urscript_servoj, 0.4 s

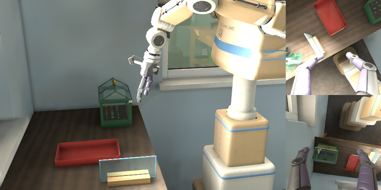R joints -11 135 27 129 -66 39 56, 279 -375 1222, 0 0 -100, -11 99 0, 126, tips 0 -74 146, 0 74 147. L joints 111 3 -125 87 -48 11 -121, 461 75 1055, 20 -12 -97, -48 -88 1, 60, tips 0 43 146, 0 -33 147. Torso joints 638. Base. Camera 654 1259 1490, -15 -93 -34, -99 16 -1
servoj([-0.1841, 2.3506, 0.4715, 2.2431, -1.1567, 0.6794, 0.9747]) # right
rq_move(0) # right
set_thumb([0.000, -0.074, 0.146]) # right
set_index([0.000, 0.074, 0.147]) # right
servoj([1.9364, 0.0459, -2.1874, 1.5230, -0.8445, 0.1888, -2.1191]) # left
rq_move(133) # left
set_thumb([0.000, 0.043, 0.146]) # left
set_index([0.000, -0.033, 0.147]) # left
set_torso([0.638])
set_base([0.000, 0.000, 0.0000])

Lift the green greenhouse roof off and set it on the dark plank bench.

servoj([-0.1822, 2.3484, 0.4687, 2.2429, -1.1588, 0.6802, 0.9707]) # right
servoj([1.8457, 0.0840, -2.2698, 1.4100, -0.7164, 0.1587, -2.3290]) # left
rq_move(183) # left
set_thumb([0.000, 0.031, 0.146]) # left
set_index([0.000, -0.017, 0.144]) # left
set_base([0.000, 0.000, 0.0001])
